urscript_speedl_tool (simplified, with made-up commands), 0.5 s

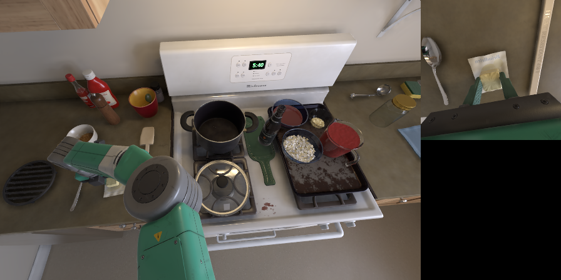R -372 646 203, 0 100 0, 97 0 23, 38. Base. Head -5 60. Camera 1598, 0 86 50, 100 0 0

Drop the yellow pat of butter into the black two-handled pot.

speedl(in_tool([0.000, 0.000, -0.053, 0.00, 0.00, 0.00]), a=5)
rq_move(170)
set_base([0.000, 0.000, 0.000])
set_head([0.00, 0.00])
